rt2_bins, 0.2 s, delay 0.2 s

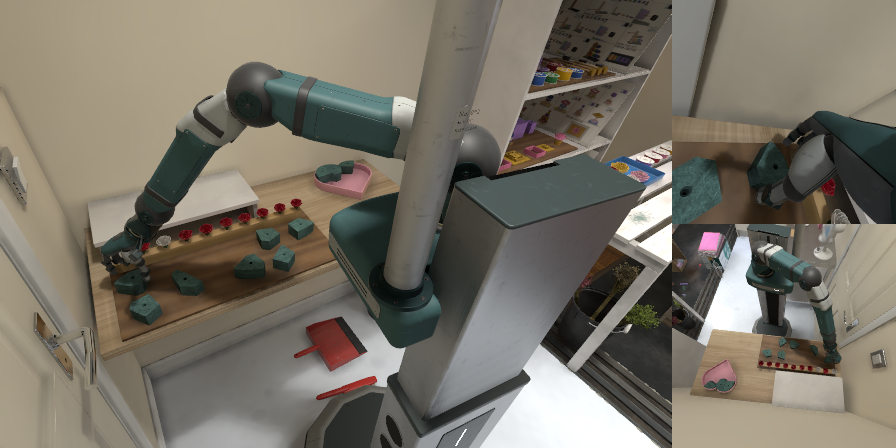R 432 583 63, -1 0 -100, 56 83 0, 49, tips 15 3 125, 15 91 125, 6 43 74. Base. Camera -331 417 734, 70 -36 -61, -41 -91 6

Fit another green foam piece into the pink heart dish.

0 128 128 125 128 128 128 124 128 128 128 128 128 128 128 128 128 128 128 128
